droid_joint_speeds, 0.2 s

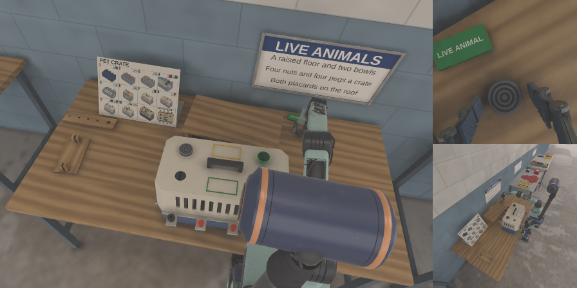R joints -1 74 -16 45 15 47 4, 781 -76 36, 27 -7 -96, -25 -97 1, 73. Torso joints 315. Base. Camera -223 267 1192, 58 6 -81, 18 -98 5

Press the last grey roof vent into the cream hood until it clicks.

[0.00, 0.00, 0.00, 0.01, 0.00, 0.00, 0.00, 0.47, 0.000, 0.000, 0.000, 0.00]
